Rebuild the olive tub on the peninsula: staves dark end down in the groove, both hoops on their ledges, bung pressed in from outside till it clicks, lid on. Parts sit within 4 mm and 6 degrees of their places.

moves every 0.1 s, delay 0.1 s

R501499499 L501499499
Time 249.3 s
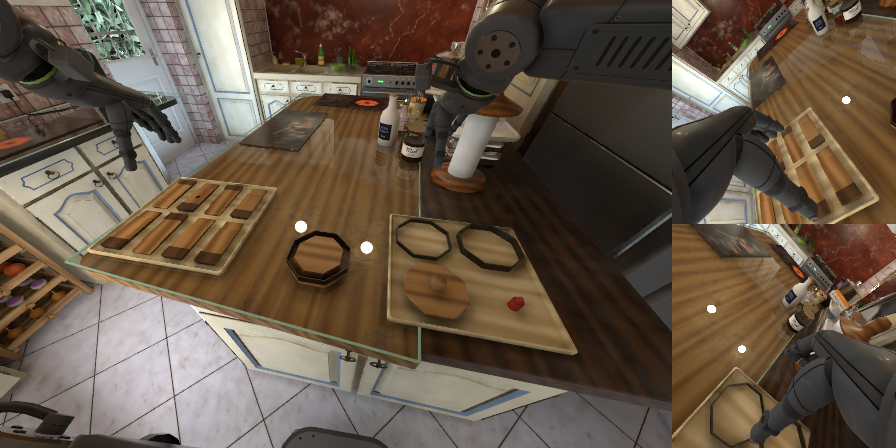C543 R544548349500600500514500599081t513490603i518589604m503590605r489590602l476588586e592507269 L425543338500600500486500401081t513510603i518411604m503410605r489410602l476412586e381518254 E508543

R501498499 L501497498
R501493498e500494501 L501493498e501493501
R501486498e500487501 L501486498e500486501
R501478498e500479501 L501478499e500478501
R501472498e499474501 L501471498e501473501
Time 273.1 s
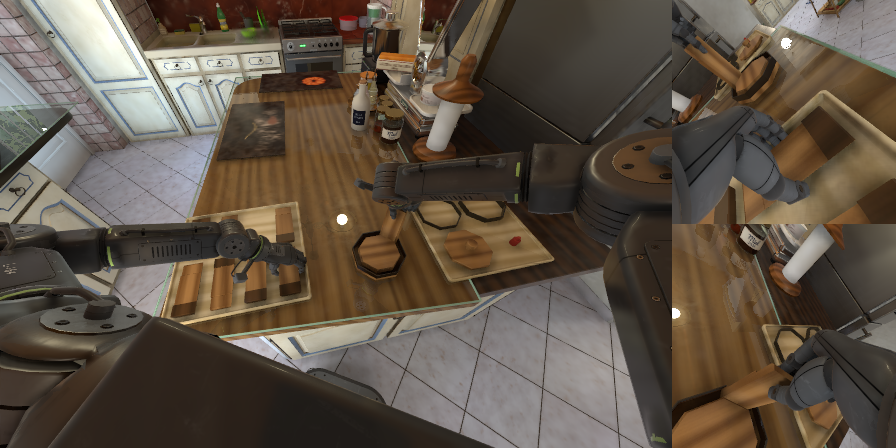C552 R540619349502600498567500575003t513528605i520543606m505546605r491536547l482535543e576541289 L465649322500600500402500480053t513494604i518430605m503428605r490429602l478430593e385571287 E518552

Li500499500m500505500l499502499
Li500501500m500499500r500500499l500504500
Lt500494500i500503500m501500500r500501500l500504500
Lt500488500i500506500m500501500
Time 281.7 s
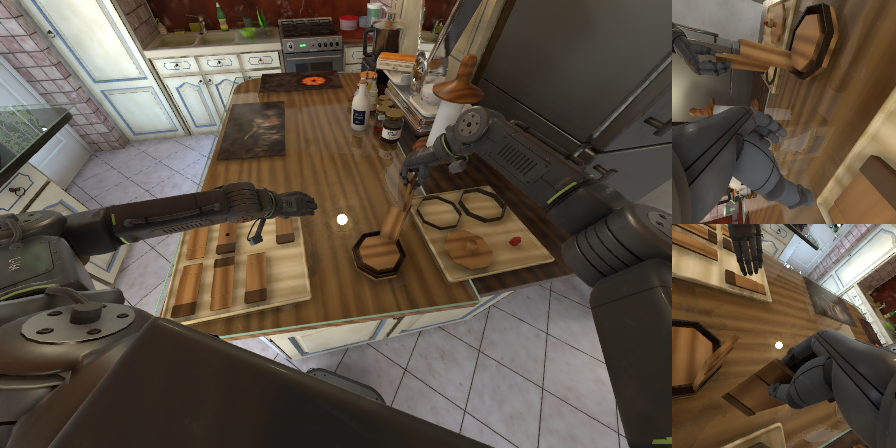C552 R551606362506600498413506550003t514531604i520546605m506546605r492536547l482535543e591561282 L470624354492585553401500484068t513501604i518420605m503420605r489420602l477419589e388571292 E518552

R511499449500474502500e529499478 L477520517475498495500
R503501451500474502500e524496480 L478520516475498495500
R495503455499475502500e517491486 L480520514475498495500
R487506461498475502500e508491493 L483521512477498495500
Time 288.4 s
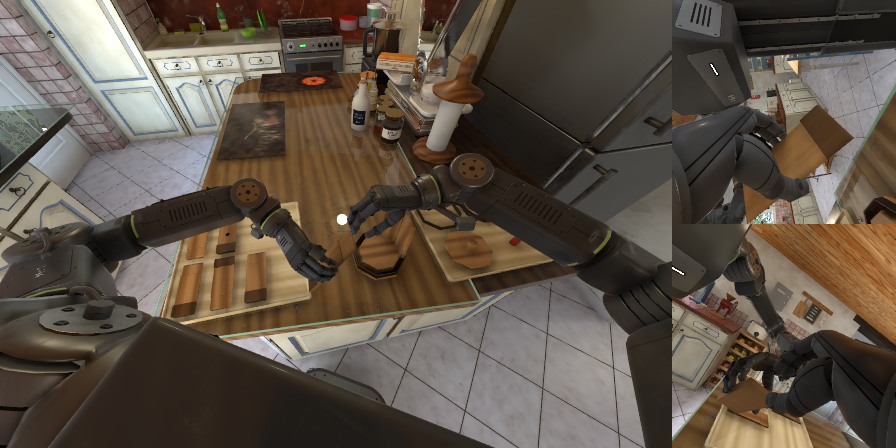C552 R511587312441578477421439498024t513521605i520558606m506557605r492534555l482533550e603572269 L493608306580560502485517597049t513492605i518431605m503430605r489429602l477434592e392580293 E518552

R488519496
R483525494498500501500
R482526493
R484521492499500501500
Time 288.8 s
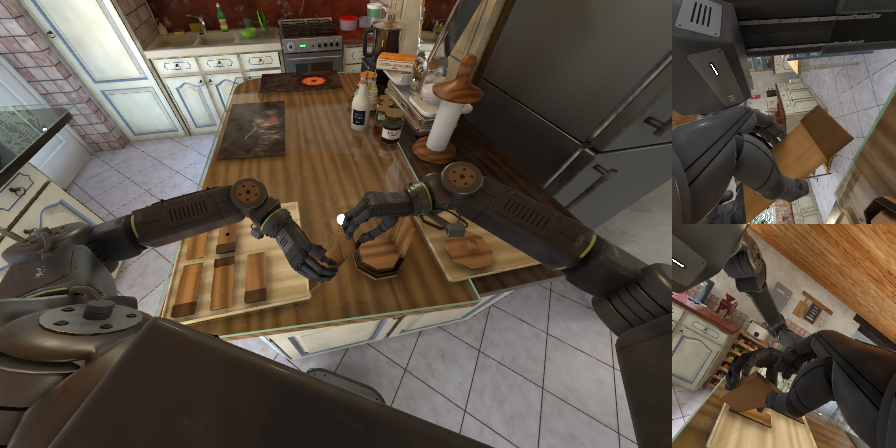C552 R508592311441577476421439499024t513521605i520558606m506557605r492534555l482533550e601575270 L493608306580560502485517597049t513492605i518431605m503430605r490429602l477434592e392580293 E518552

R489515494
R494508495
hold
hold
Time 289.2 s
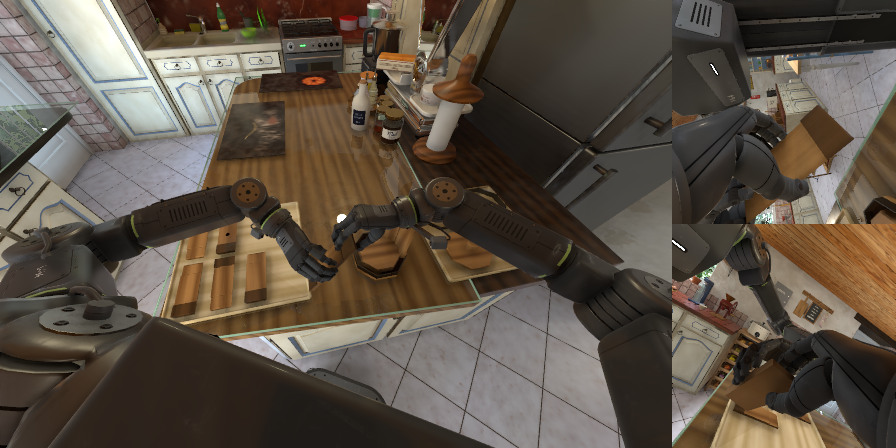C552 R504598310440576475422438499024t513521605i520558606m506557605r492534555l482533550e599579270 L493608306580560502485517597049t513492605i518431605m503430605r490429602l477434592e392580293 E518552

Rt500503500i500496500m500497500
Rt500505500i500494500m500495500
Rt500505500i500493500m500495500
Rt500505500i500493500m500495500
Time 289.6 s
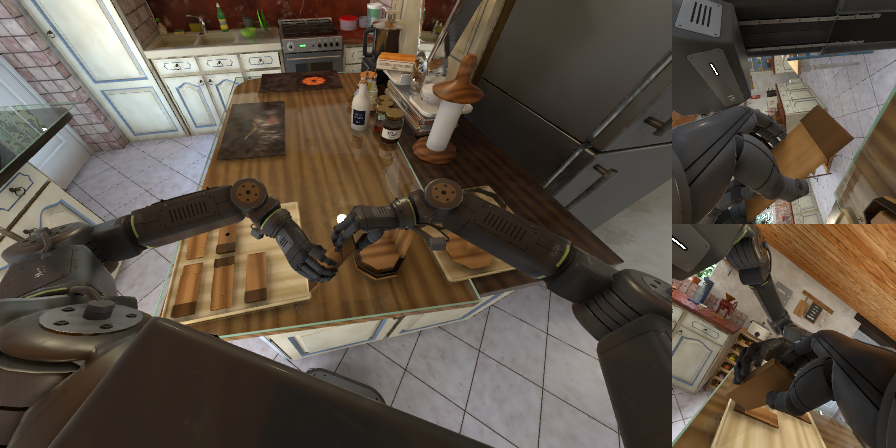C552 R503598310440576475422438499019t513523605i520554606m506555605r492534555l482533550e599579270 L493608306580560502485517597049t513492605i518431605m503430605r490429602l477434592e392580293 E518552

Rt500504500i499493500m500495500
Rt500505500i499493500m500495500
Rt500505500i500494499m500494500
Rt500500499i500499499m500494500
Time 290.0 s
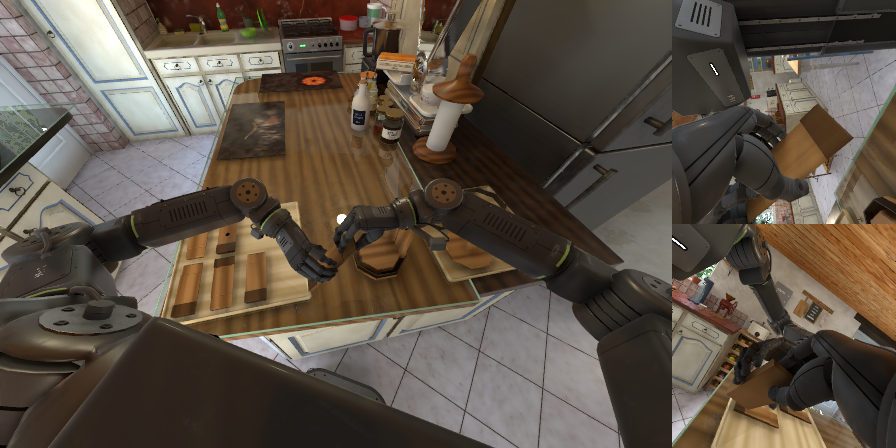C552 R503598310440576475422438499007t513528605i520547606m506549605r492534555l482533550e599579270 L493608306580560502485517597049t513492605i518431605m503430605r490429602l477434592e392580293 E518552

Rt500503499i500497499m500498500
Rt501508497i499494498m499499498
Rt501512497i499493498m499499498r500500498l500500498 Lt500491499i499505500m500503499r500501500
Rm499498498 Lt500497500i500502500m500501500
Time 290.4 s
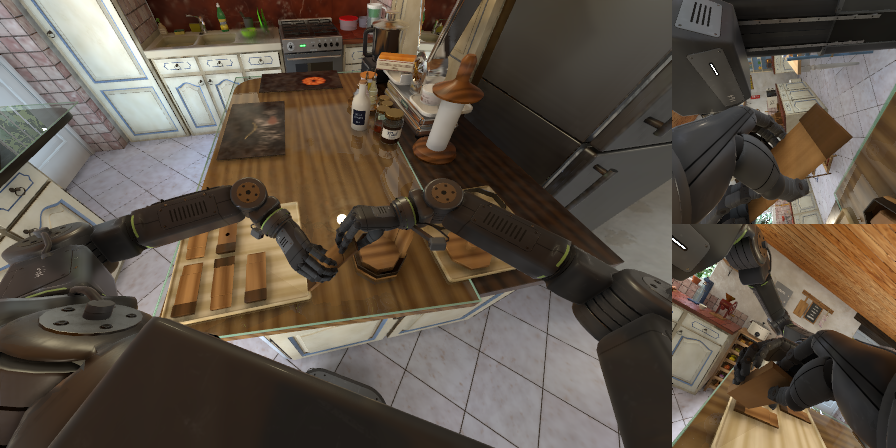C552 R503598310440576475422438499005t513528605i521545606m506546606r492534555l482533550e599579270 L493608306580560502485517597049t513492605i518431605m503430605r490429602l477434592e392580293 E518552

Rt501512497i498493498m500497499r500500497l500500498 Lt500501500i500499500m500499500r500499500l500499500
Rt501512496i497492497m500496498l501500498 Lt500501500i500499500m500499500l500498500
Rt501513496i497491497r500500498 Lt500502500i500498500m500498500r500498500l500497500
Lt500502500i500498500m500497500r500497500l500497500
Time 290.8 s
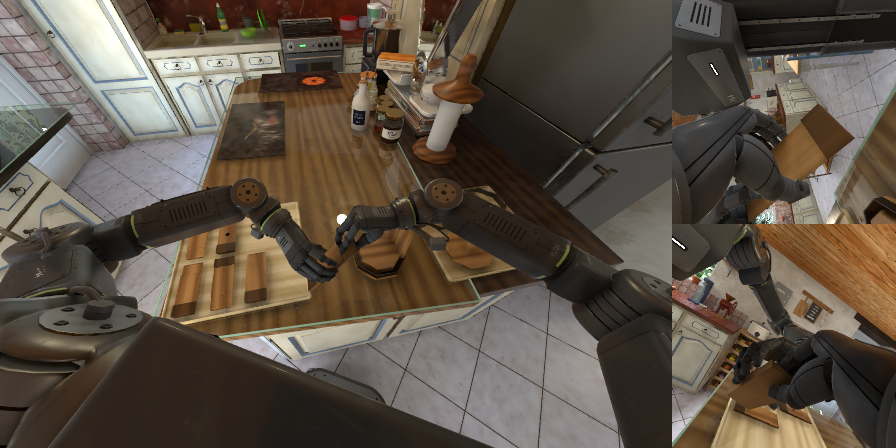C552 R503598310440576475422438499003t513529605i521545606m505546605r492534552l482533548e599579270 L493608306580560502485517597052t513494604i518429605m503429605r490428602l477433592e392580293 E518552

Rm500495498r500500498l500500498 Lt500505500i500493500m500494500r500494500l500493500
Lt500507500i500492500m500493500r500493500l500490498
Lt499505500
Rt503513496m499494497r499500498l500501498
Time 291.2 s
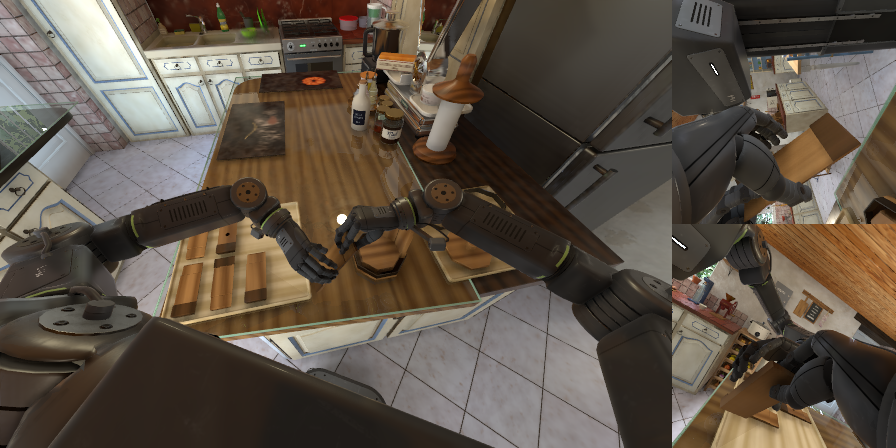C552 R503598310440576475422438499003t512530605i521544606m506547605r492534550l482533545e599579270 L493608306580560502485517597064t513499605i518423605m503423605r490422602l477425591e392580293 E518552

L498498498
L488490498
R501499500500501499500r500501499l500501499 L477483499499499501500
R503500506499505494500e503486504 L471486500497494505500
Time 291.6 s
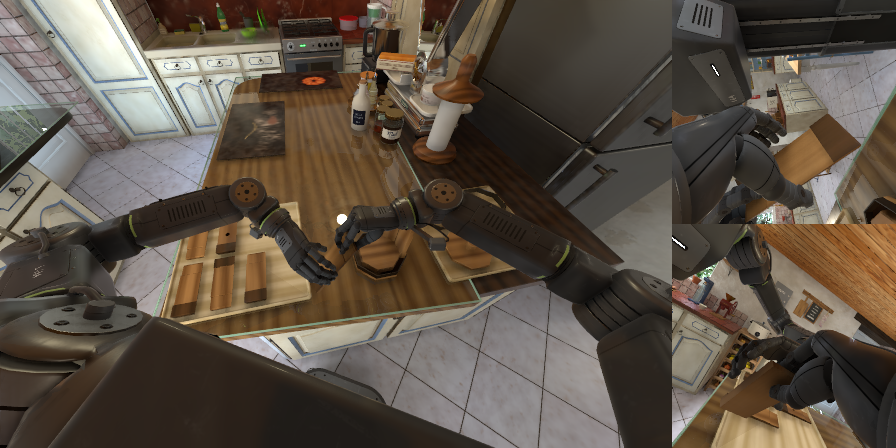C552 R503598310440576475422438499003t512530605i521544606m506547605r491534548l482534544e599579270 L492608306580560502485517597069t512502604i518420605m503421605r490420602l477421590e391579292 E518552

R506501514498510488500 L471496502494489510500
R509501520497513483500 L473505504491485514500
R511501522497515482500t504513496r500501499 L475511505490484515500
R511501523497516482500 L476513506491483515500
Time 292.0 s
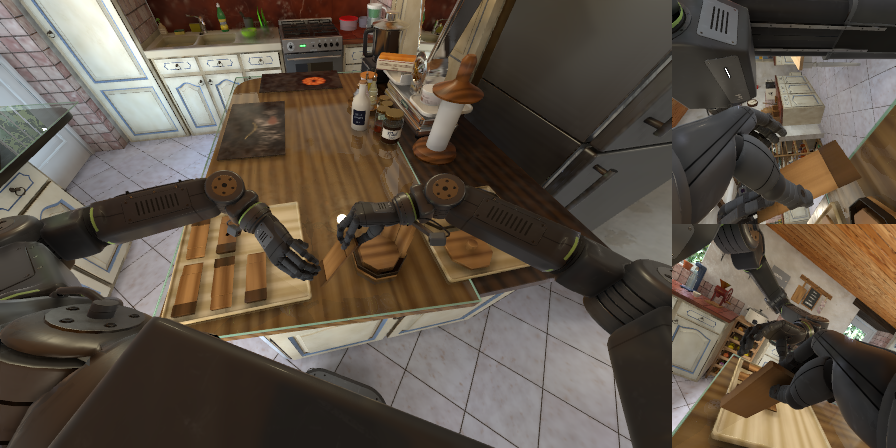C552 R505599314447582478416447507003t512530605i521544606m506547605r492535548l482535543e600573272 L483605307574567506473520594069t512502604i518420605m503421605r490420602l477421590e385569288 E518552

R511502523498517482500 L476514506491482515500
R510502523499518483500 L476514505492481515500
R510501523500518484500 L476514505492481514500
R510501523500518485500 L477515505492481513500
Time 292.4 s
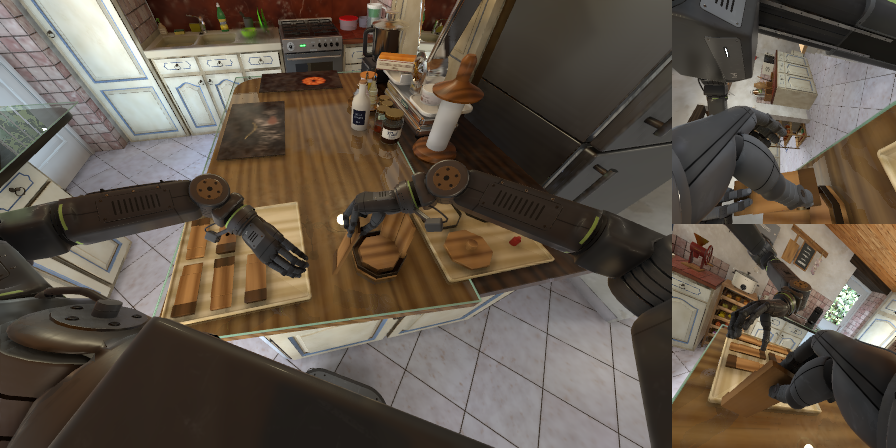C552 R509600322461591484410466525003t513530605i521544606m506546605r492536547l482535543e601562274 L474611309559580512451523584069t512502604i518420605m503421605r490420602l477421590e381561283 E518552

R511502523501519485500 L477515506492481513500
R511503524501519486500i497491496r500501500e489459509 L477516506493480513500
R511503523501520487500 L477516505493480512500
R511503523502520488500 L478517504493480511500
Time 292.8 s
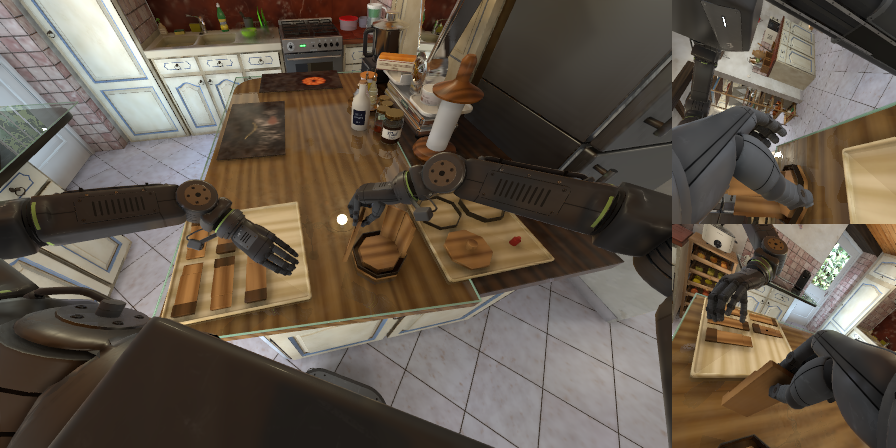C552 R512602330474596490412481545003t513530605i521544606m506546605r492536547l482535543e599551277 L466616312543589516431522569069t512502604i518420605m503421605r490420602l477421590e379554280 E518552

R511504522502520489500 L479518503493479511500
R511505522502521490500 L479519503493479511500
R511506522502521491500 L480520503493479510500
R511507521501522491500 L481520503493479509500
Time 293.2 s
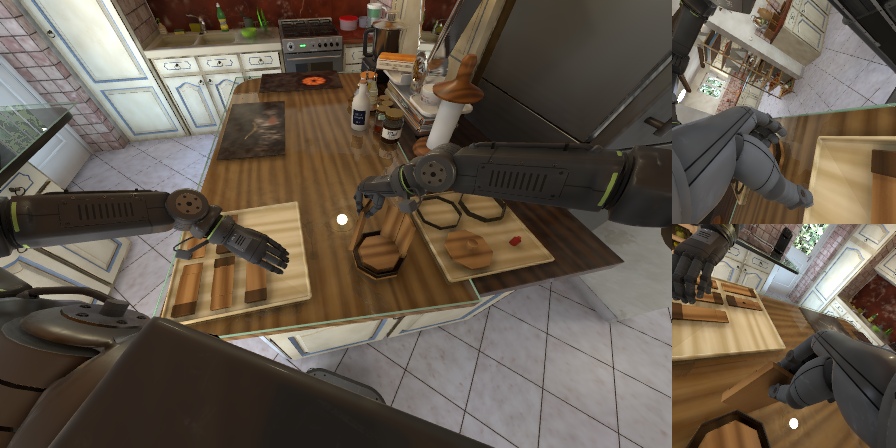C552 R516604339485599496423491564003t513530605i521544606m506546605r492536547l482535543e594538280 L458622314528595516414517548069t512502604i518420605m503421605r490420602l477421590e378548278 E518552

R511507519501522492500e472472508 L481520503493478509500
R511508517501523493500e476483508 L482519503493478508500
R511508515501523494500e484496507 L483519503493478508500
R511509513501524495500e493510507 L484518503492477507500
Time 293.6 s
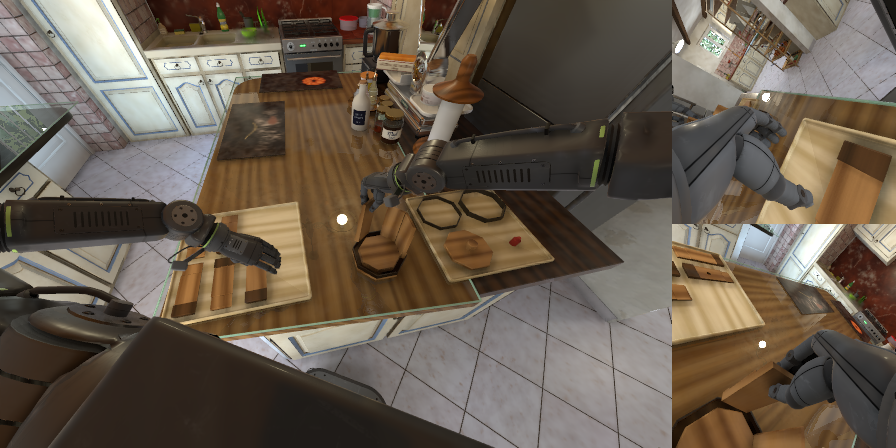C552 R520607346494600499441497581003t513529605i521544606m506546605r492536547l482535543e585528282 L451630315514598513404511524069t512502604i518420605m503421605r490420602l477421590e378546277 E518552

R511510512501524496500e500522507 L486518503492477506500
R511510509501525497500e503525506 L487518502492477506500
R511510507500523498500 L489518502492478505500
R508507503500517499500 L492515501493482504500
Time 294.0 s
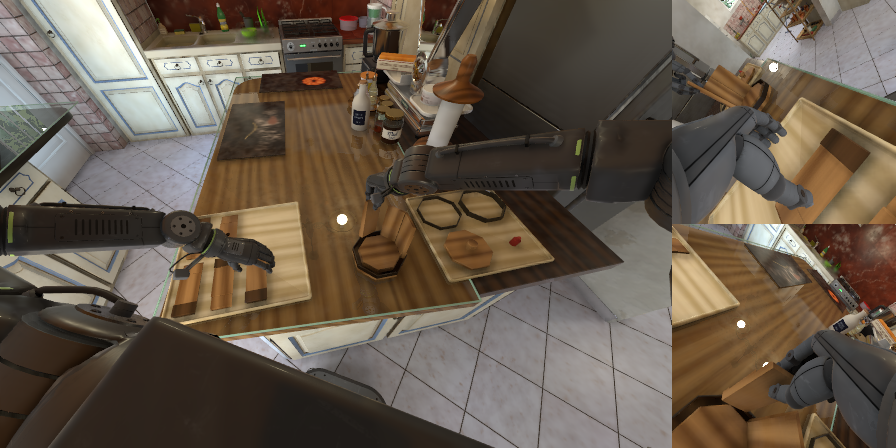C552 R524610350499600500465499594003t513529605i521544606m506546605r492536547l482535543e584533284 L445636316504600506400504498069t512502604i518420605m503421605r490420602l477421590e378546277 E518552

R505505500500510499500 L495510501495487502500
hold
R502501498
Rt504514495 L501500498
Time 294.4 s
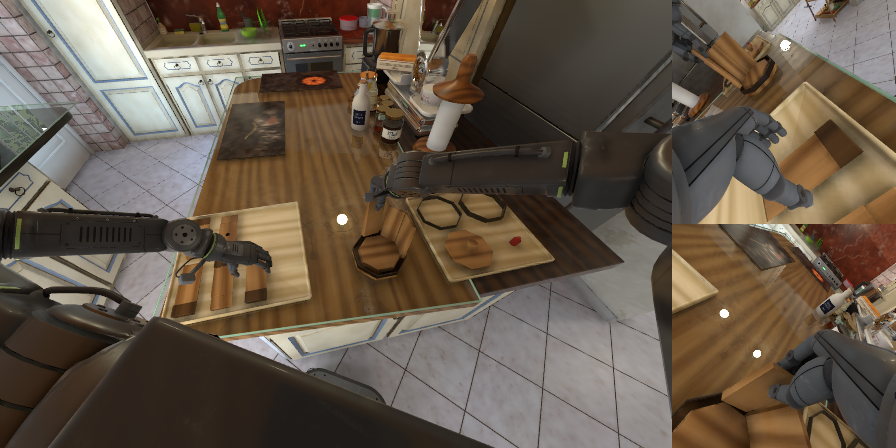C552 R526612351500600500480500598003t513529605i521544606m506546605r492536547l482535543e584535285 L443640317501600500402500480069t512502604i518420605m503421605r490420602l477421590e379547278 E518552

hold
hold
hold
hold
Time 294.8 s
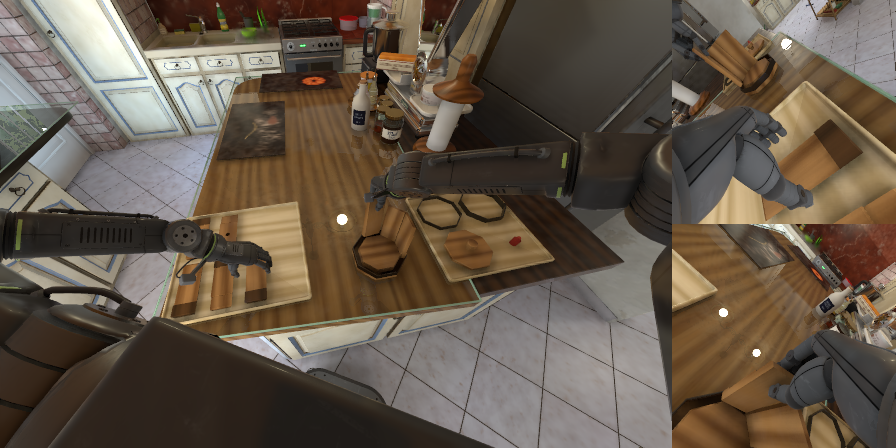C552 R526612351501600500480500598003t513530605i521544606m506546605r492536547l482535543e584536285 L443641317500600499402500480069t512502604i518420605m503421605r490420602l477421590e379547278 E518552

hold
R500498498
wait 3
R504501500500505501500 L500510499501500501500
R506504502500509501500 L500520499
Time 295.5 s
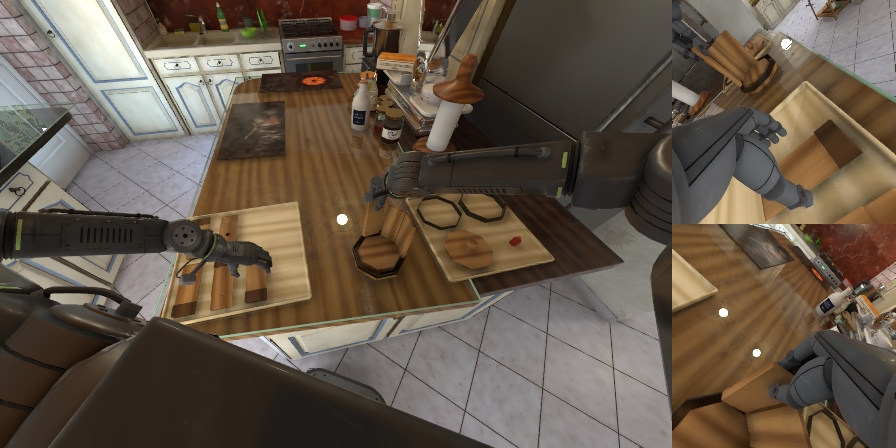C552 R526612351501600500480500598003t513530605i521544606m506546605r492536547l482535543e584535285 L443641317500600500402500480069t512502604i518420605m503421605r490420602l477421590e379547278 E518552

R507505503500510500500 L500525499
R506505502500509500500e500510502 L501522499t500497500i499504500m500503500r499502500l500507502
R504506500 L501514499t500495500i499507500m500505500r499504500l500511502
R503509498 Lt500495500m500505500r500504500
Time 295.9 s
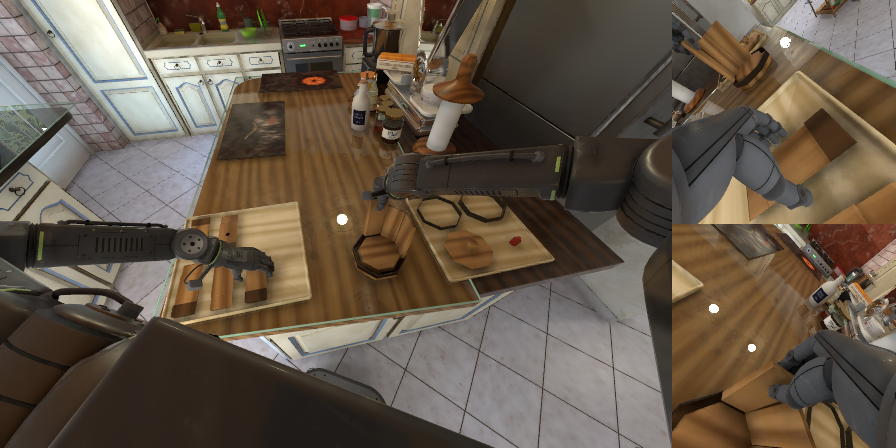C552 R528614352500600500490500600003t513530605i521544606m506546605r492536547l482535543e584537285 L443648317500600500402500480065t512500605i518423605m503422605r489421602l477425591e379554279 E518552

R502512496 Lt500495500i500506500m500505500r500505500l500506500
R501515494 Lt500495500i500506500m500505500r500505500l500505500
R501511495 Lt500495500i500506500m500505500r500505500l500505500
Lt500501500i500502500m500505500r500505500l500506500
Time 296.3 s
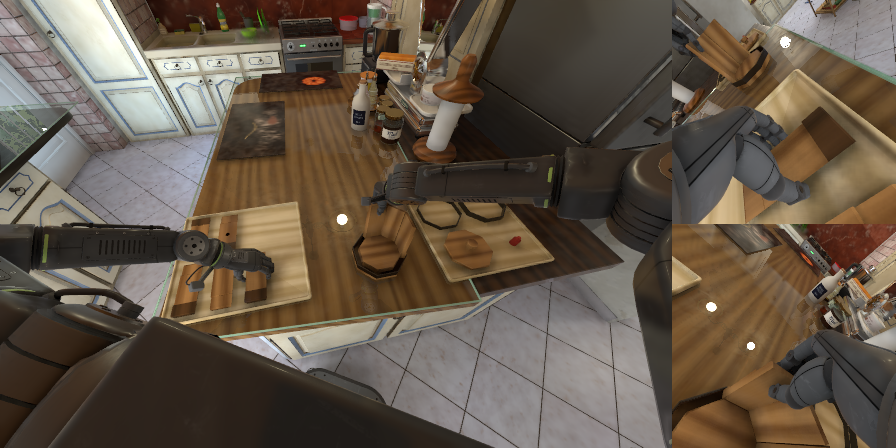C552 R528618352500600500492500600003t513530605i521544606m506546605r492536547l482535543e584541286 L443649317500600500402500480054t512495604i517430605m503427605r489427602l477435592e379555279 E518552

Lt500501500i501500500m500505500r500505500l500505500
Lm500505500r500505500l500505500
Lm500505500r500499500l500505500
Lm500505500l500505500
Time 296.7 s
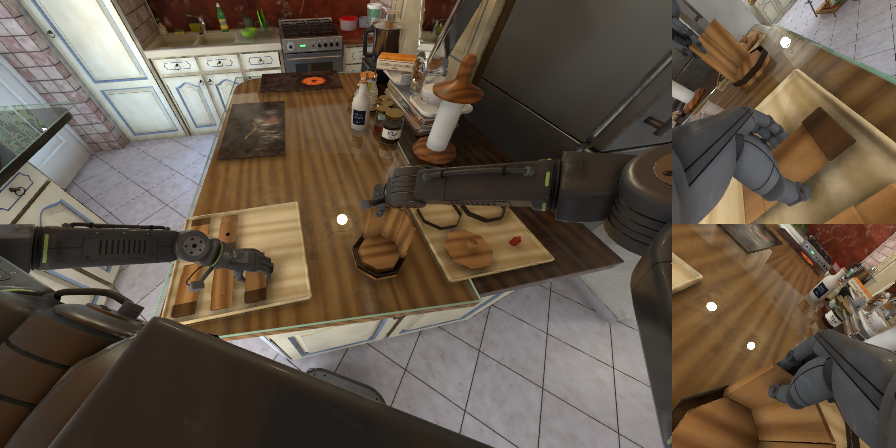C552 R528619351500600500492500600003t513529605i521544606m506546605r492536547l482535543e584542286 L443649317500600500402500480053t513496604i518430605m503431605r489431602l477441592e379555279 E518552

Ll500505500
Lt500495500i499503500m501500500r500501500l500491500
Lt500490500i499505500m500501500
Lt501486500i499507500m500502500
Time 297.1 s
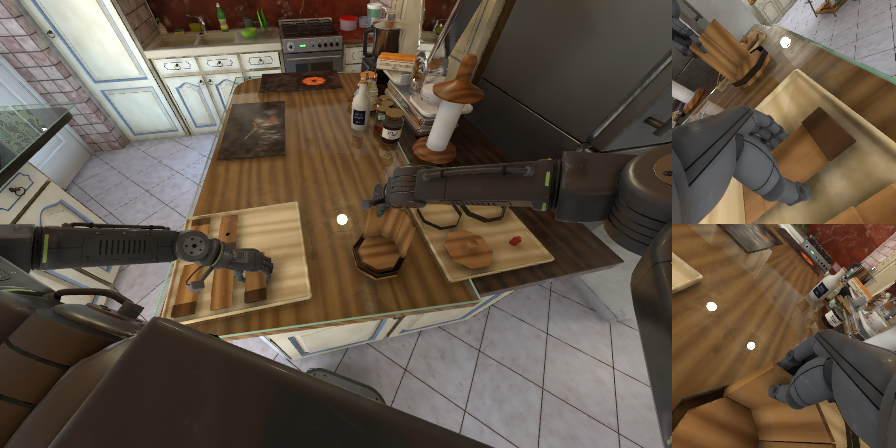C552 R528619351500600500492500600003t513529605i521544606m506546605r492536547l482535543e584542286 L443649317500600500402500480052t513496604i518431605m503432605r489430602l476440592e379555279 E518552

Lm500503500r500502500
Lt500487499i500508499m500505499l500501500
Rt502507498i498495499m500497499 L499497499m500506499l500501500
Rt499500500i500499500m500499500 L499492499
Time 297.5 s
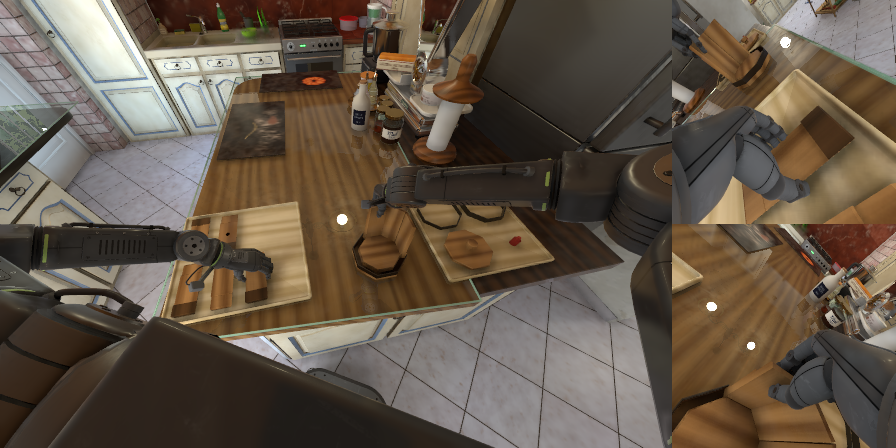C552 R528619351500600500492500600003t513529605i521544606m506546605r492536547l482535543e584542286 L443649317500600500402500480049t513493605i517431605m503431605r489430602l477436592e379555279 E518552

Rt500499500i500501500m500501500 L504480504503500501500i500507500
Rt500499500i500502500m500502500 L513465512507501502500
R501496498t501499500i500503500m500503500 L522455522513502504500
R501488498t501498500i500503500m500503500 L529454530518503505500
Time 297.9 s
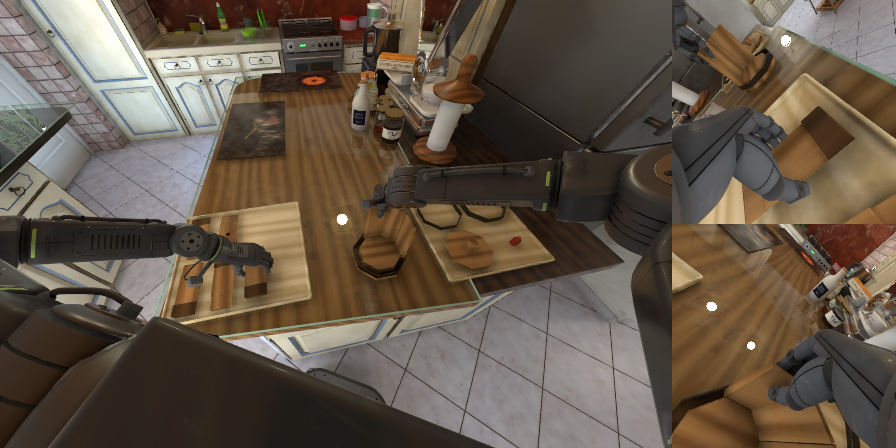C552 R528619351500600500492500600007t513527605i521546606m506548605r492536547l482535543e585542286 L445642320498600505402499481049t513494604i518432605m503432605r489431602l477436592e379552279 E518552

R501476499t500493500i500512500m500508500r500498502l500500502 L533457535522504506500
R500464499i499511499m500508500r500499503l500499503e501477495 L536461538524504506500
R500452503499500501500r500498506l500498505 L537463539525504506500
R499441509497500502500t500499499 L539464540526504505500t498487499e512547515
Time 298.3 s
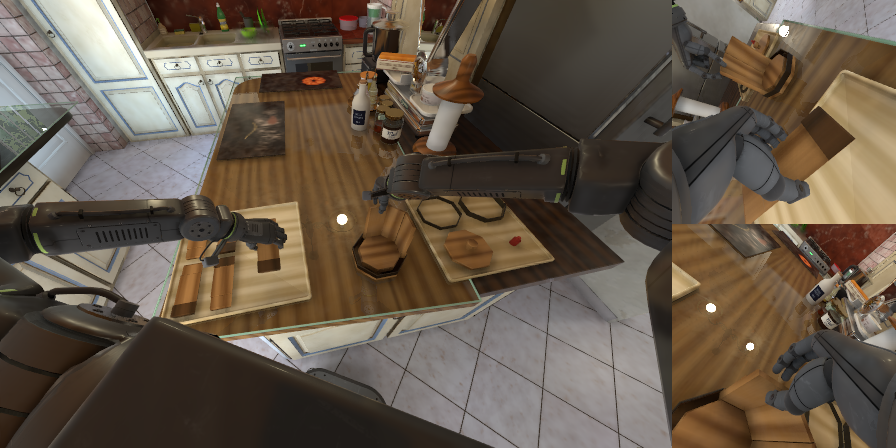C552 R528611351500600500492500600022t513521605i521556606m506556605r492535550l482534545e585538285 L455628332493596528401497485049t513494604i518432605m503432605r489431602l477436592e379554280 E518552

R499434515496500504500r500500503l500500502 L542465538526504505500e519551521
R498430519495499505500r500500502l501500501 L545466535526504506500
R497429522494499507500r500500502l501500501 L549467531525504506500
R496430523493499507500 L551467528525504506500
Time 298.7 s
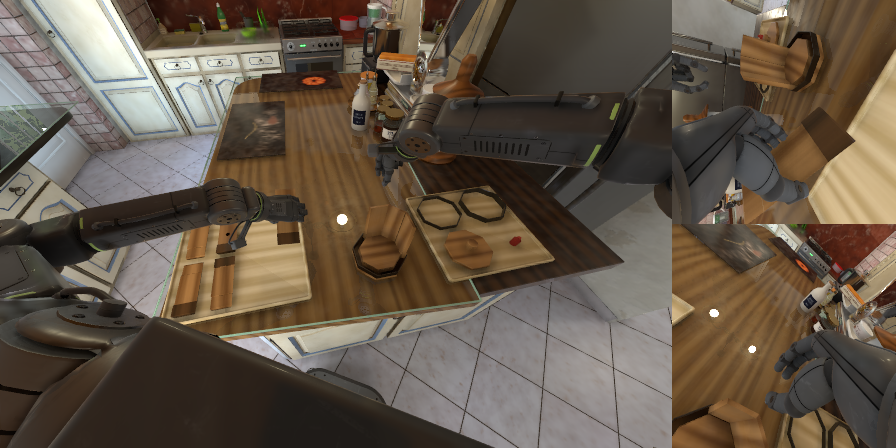C552 R527590357496600495492504600024t513521604i520558605m506557605r492534554l482533548e584529283 L469617346489583554401494488049t512494604i518432605m503432605r489431602l477436592e384569286 E518552

R494432525493499507500l500500501e475492508 L553468524525504506500
R491436526494499507500l500500501e465493512 L554469521525504506500
R487448526495499507500e457497515 L554470518525504506500t501487500m501505500
R482468525496499506500 L553472516525504507500
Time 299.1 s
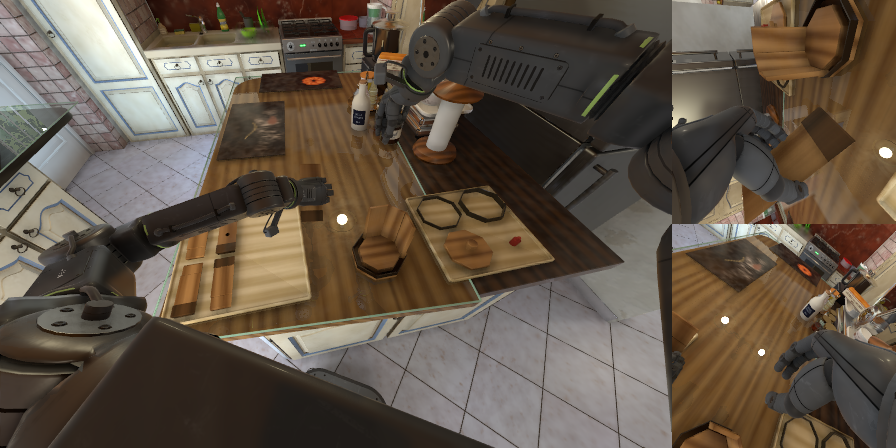C552 R525568366488598487490512599024t513521604i520558605m506557605r492534555l482533550e577525285 L485606355486564575401491490049t512494604i518432605m503432605r489431602l477436592e398585296 E518552

R482485519497500504500 L552473514526504507500
R488495511 L550474513526504507500
L548476512525505507500
L546477511525505507500
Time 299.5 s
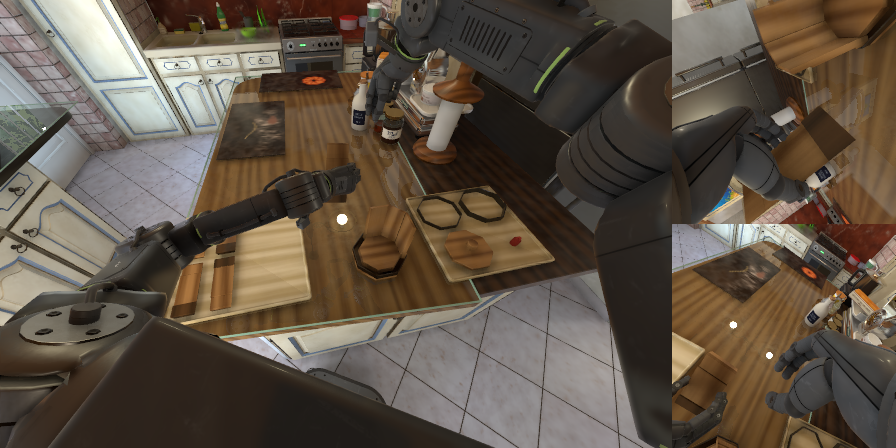C552 R519562372484597483489515598024t513521604i520558605m506557605r492534555l482533550e564527289 L502596361486540591401487490049t513494605i518432605m504432606r489431602l477436592e415594304 E518552

L540481508522504506500
L528487505516503504500
L517493502510502503500
hold
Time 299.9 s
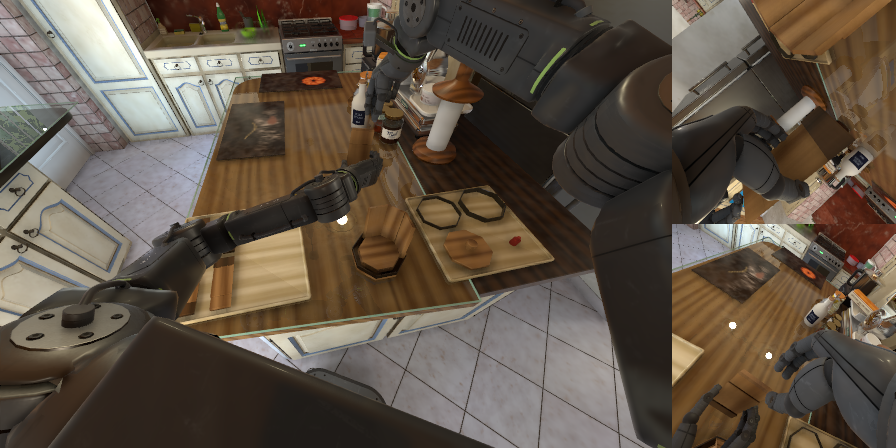C552 R519562372484597484489515598024t513521604i520558605m506557605r492534555l482533550e562527289 L513590365487517598402483490049t513494605i518432605m504432606r489431602l477436592e426597308 E518552

L503499499
hold
hold
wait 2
L500500499
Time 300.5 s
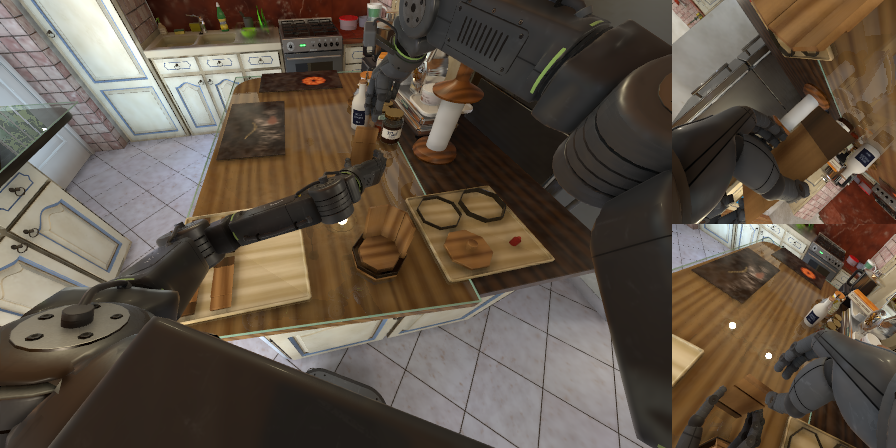C552 R519562372484597484489515598024t513521604i520558605m506557605r492534555l482533550e563527289 L515589365488514598402482490049t513494605i518432605m504432606r489431602l477436592e428597308 E518552

hold
L500500499
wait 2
R497510496500499500500
R493521495500498499500e502514504
R491530493500497498500e504518505
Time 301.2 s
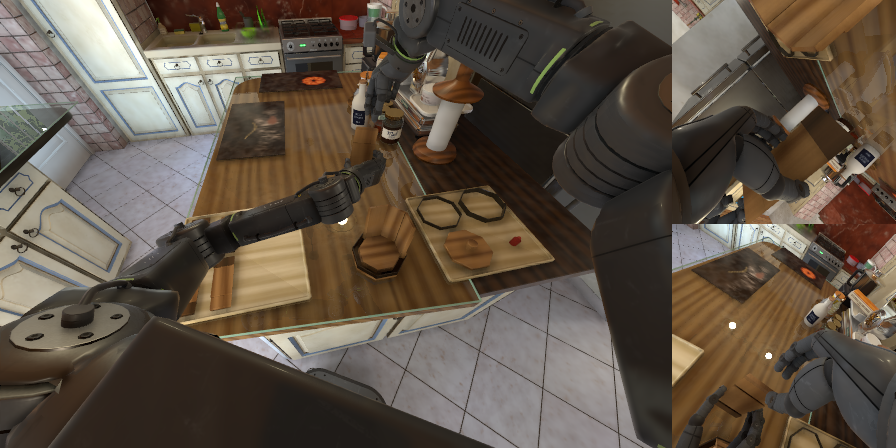C552 R519562372484597484489515598024t513521604i520558605m506557605r492534555l482533550e563527289 L514590365488514598402482491049t513494605i518432605m504432606r489431602l477436592e428597308 E518552

R492531493
R495526493
R498519494 L501499498
R499511495
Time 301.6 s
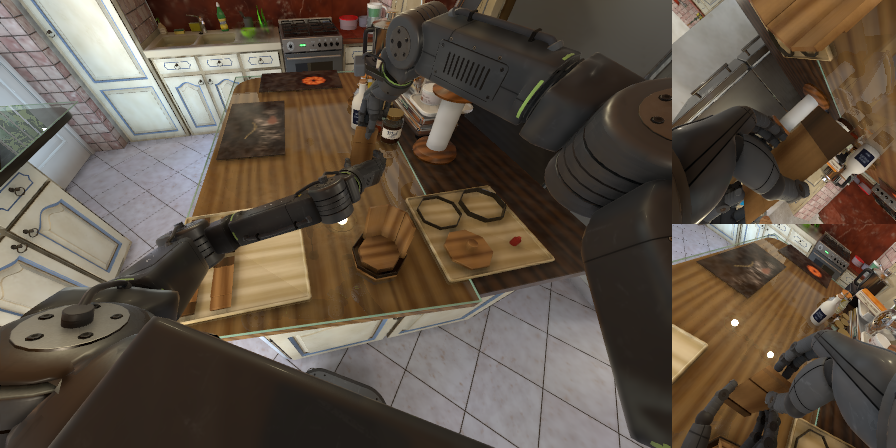C552 R516572370486598483487515598024t513521604i520558605m506557605r492534555l482533550e565532290 L514589365488515598402482491049t513494605i518432605m504432606r489431602l477436592e428597308 E518552

hold
R500501498
Rt500501500i500498500m499497500
Rt500504500i500496500m499495500
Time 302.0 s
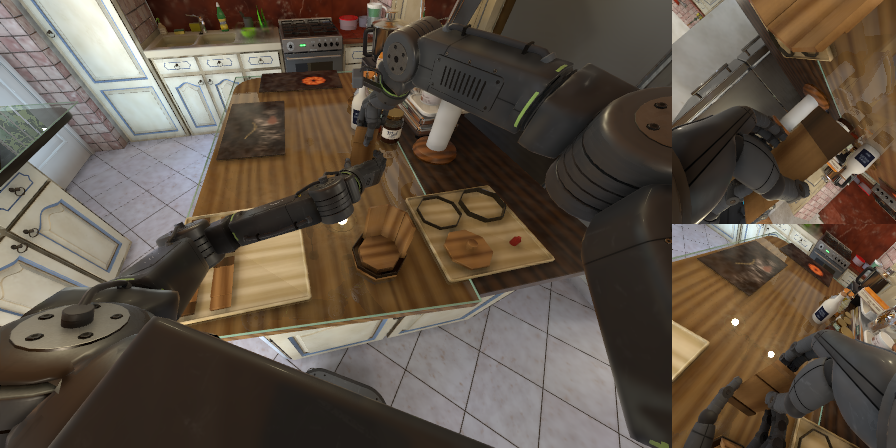C552 R516575370486598483487515598024t513521604i520558605m506557605r492534555l482533550e566533290 L515589365488514598402482491049t513494605i518432605m504432606r489431602l477436592e428597308 E518552

Ri500495500m500495500 Li501506499m499505498
Rt500503500i500495500m500495500
Rt500503500i500495500m500495500
Ri500495500m500495500
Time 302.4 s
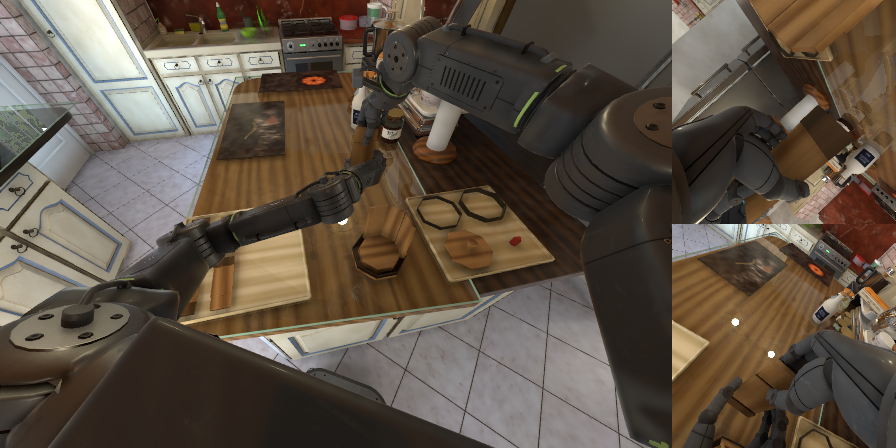C552 R516575370486598483487515598014t513525604i520552605m505551605r492534555l482533550e566533290 L515589365488515598402482491049t513494605i519432605m503432605r489431602l477436592e428597308 E518552

Rt499503500i500495500m500495500
Rt499503500i500495500m500495500
Rt500503500i500495500m500495500
Rt500499500i500495500m500499499
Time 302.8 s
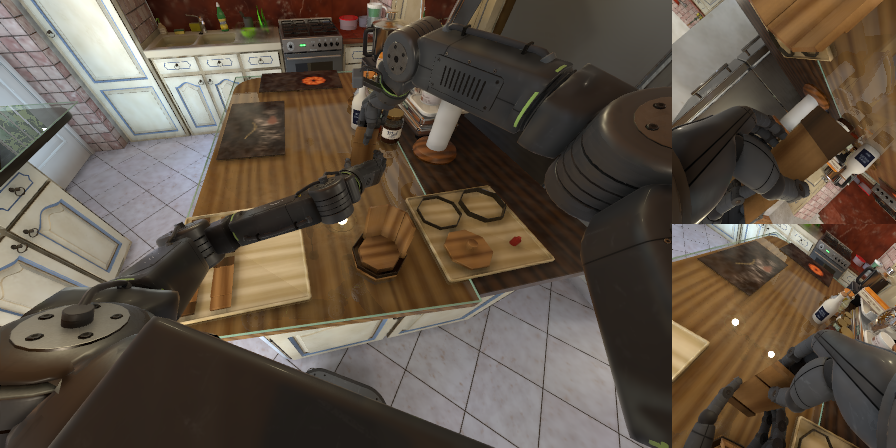C552 R516575370486598483487515598006t512528604i520546606m505545606r492534555l482533550e566533290 L515589365488515598402482491049t513494605i519432605m503432605r489431602l477436592e428597308 E518552

Rt501504499i499499499m500498498
Rt501510497i498498498m500496497r500500498l500500498
Rt501514496i498497498m500495498 Lt499491500i500505500m500503500
Rt501512496i499496498r500500497l501500498 Lt500497500i500502500m500501500
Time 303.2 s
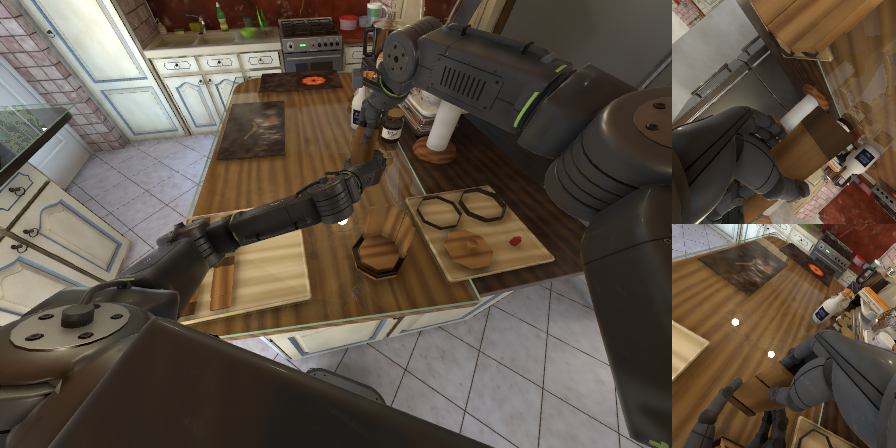C552 R516575370486598483487515598004t513528604i520545605m506544605r492534554l482533549e566533290 L515589365488514598402482491049t513494605i519432605m503432605r489431602l477436592e428597308 E518552

Ri499495498l501500498 Lt500501500i500499500m500499500r500499500l500499500
Rm499494497r500500498 Lt500501500i500498500m500499500r500498500l500498500
Rr500500498l500500498 Lt500501500i500498500m500498500r500497500l500497500
Lt500502500i500497500m500497500r500497500l500497500
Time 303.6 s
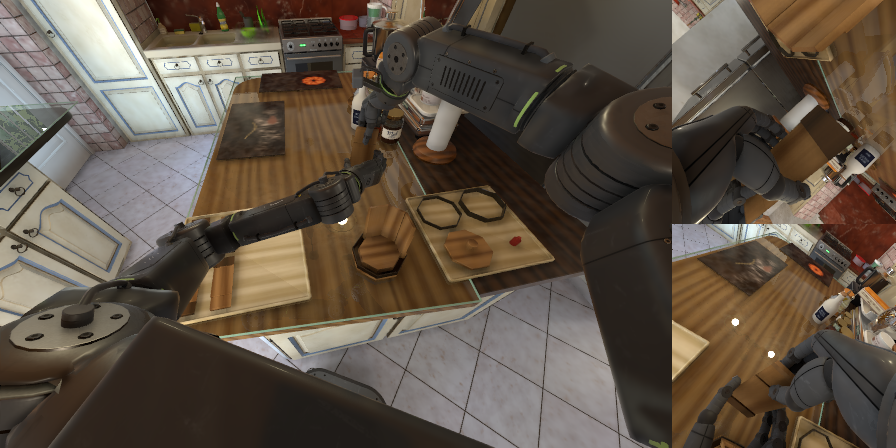C552 R516575370486598483487515598003t513529604i520546605m506545605r492534552l483533547e566533290 L515589365488514598402482491052t513496605i519431605m503431605r489430602l477435592e428597308 E518552

Rr500500498l500500498 Lt500505500i500493500m500493500r500493500l500493500
Lt500507500i499491500m500491500r500492500l500488498
Rr500500498l500501498 Lt500504500m501493500l500489498
Lt500501500
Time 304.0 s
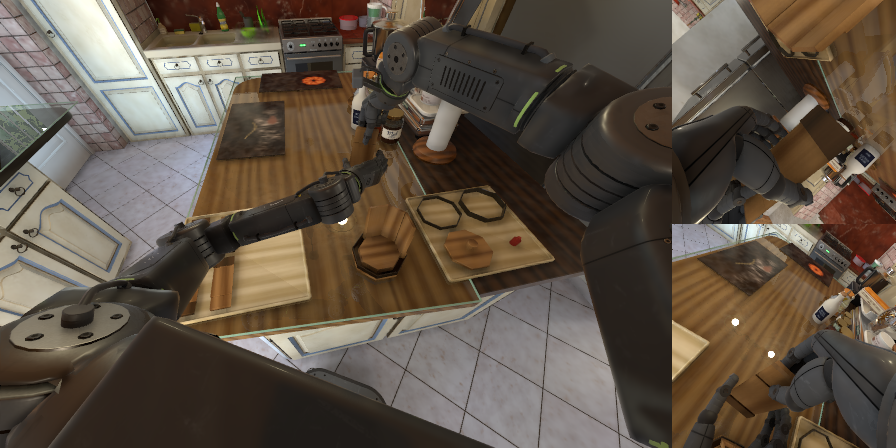C552 R516575370486598483487515598003t513529604i519546605m506545605r492534549l482533544e566533290 L515589365488514598402482491066t513501605i519422605m503423605r489422603l476424591e428597308 E518552

L501499496
Rr499501499l500501499 L502497483l500499500
L501496470499501500500
L485502465492503500500
